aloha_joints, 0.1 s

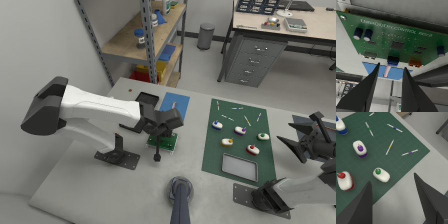R joints -48 -7 130 54 45 71, 318 -362 116, 54 45 -71, 80 -54 27, 75. L joints 63 -21 144 36 124 56, 220 130 37, 63 -1 -78, 1 100 0, 42. Camera -89 20 634, 57 16 -80, 28 -96 0
[1.092, -0.367, 2.516, 0.627, 2.158, 0.972, 0.56, -0.834, -0.124, 2.267, 0.949, 0.791, 1.244, 1.00]

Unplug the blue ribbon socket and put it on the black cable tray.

[1.085, -0.362, 2.522, 0.608, 2.156, 0.962, 0.56, -0.834, -0.124, 2.267, 0.949, 0.791, 1.244, 1.00]
